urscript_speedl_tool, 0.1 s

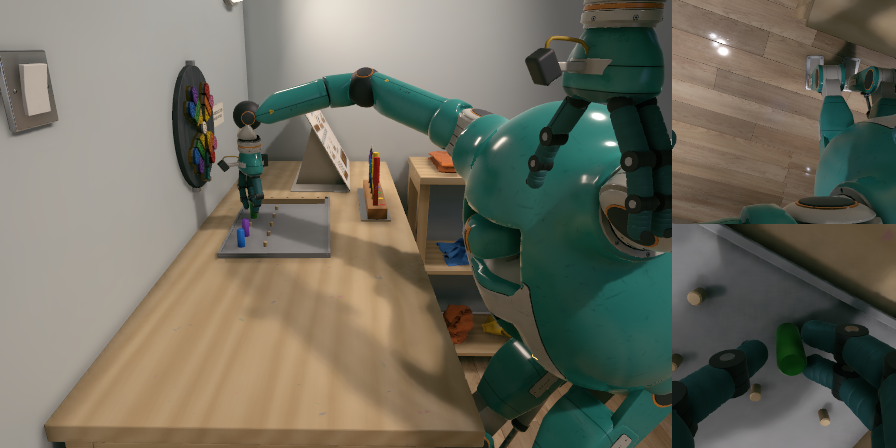R -219 395 1199, -1 100 5, -52 -5 85, 19, tips 0 -18 146, 12 18 147, -12 18 147. L 238 132 433, 0 100 0, -25 0 97, 126, tips 0 75 145, 12 -74 147, -12 -74 147. Base. Camera 441, 0 35 94, 100 0 0

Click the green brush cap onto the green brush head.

speedl(in_tool([0.000, 0.000, 0.000, 0.00, 0.00, 0.00]), a=5) # right
rq_move(236) # right
set_thumb([0.000, 0.015, 0.000]) # right
set_index([0.000, -0.013, 0.000]) # right
set_middle([0.000, -0.013, 0.000]) # right
speedl(in_tool([0.000, 0.000, 0.000, 0.00, 0.00, 0.00]), a=5) # left
rq_move(0) # left
set_thumb([0.000, 0.000, 0.000]) # left
set_index([0.000, 0.000, 0.000]) # left
set_middle([0.000, 0.000, 0.000]) # left
set_base([0.000, 0.000, 0.00])
